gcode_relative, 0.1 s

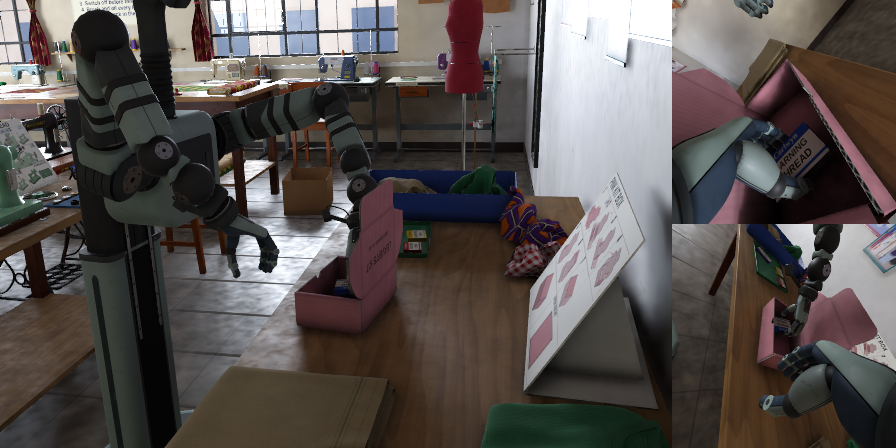R 388 -250 143, 0 -1 -100, 58 82 -1, 40, tips 13 13 105, 18 65 105, 3 65 105, -11 66 102. L 512 -28 39, 1 0 -100, -25 97 0, 54, tips 13 -5 104, 18 -72 105, 3 -72 105, -11 -72 102. Base. Camera 965 -1262 577, -35 89 -29, 93 36 -4

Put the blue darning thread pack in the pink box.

T1 G91 G1 X-0.4 Y-0.2 Z0.1 A0.0 B0.0 C0.0 S39.9
T2 G91 G1 X-0.2 Y7.5 Z19.7 A0.0 B0.0 C0.3 S63.2
T2 M100 (thumb) 0.0 3.0 0.0
T2 M100 (index) 0.0 -2.8 0.0
T2 M100 (middle) 0.0 -2.4 0.0
T2 M100 (ring) 0.0 -2.6 -0.2
